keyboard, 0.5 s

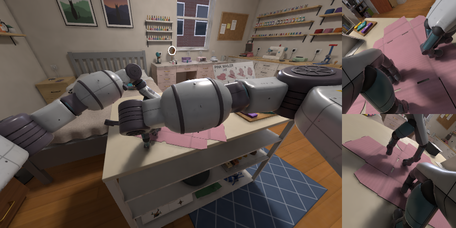R -86 385 399, 2 100 10, 26 -10 96, 26, tips 24 26 133, 25 91 135, 9 54 93. L -103 360 569, -8 100 1, -99 -8 9, 54, tips 21 -20 153, 29 -93 154, 6 -95 154. Base. Head 1 32. Camera 1186, 0 53 85, 100 0 0

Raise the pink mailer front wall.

R> d3 r4 w18 L> f1 z6 index 1 -4 1
